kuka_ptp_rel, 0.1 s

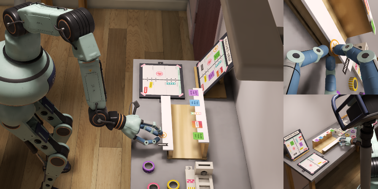R joints 47 54 103 -56 -57 80, 526 -358 60, 90 1 -44, 23 -87 44, 13, tips 0 -13 147, 13 8 147, -13 7 147. Torso joints 283. Base. Camera 421 -1556 1467, 2 71 -70, 100 0 4

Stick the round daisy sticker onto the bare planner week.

PTP_REL {A1 -0.07, A2 0.02, A3 -0.13, A4 0.02, A5 0.09, A6 0.08}
GRIP(1.4)
SET_thumb({thumb_x 0.0, thumb_y 1.1, thumb_z 0.4})
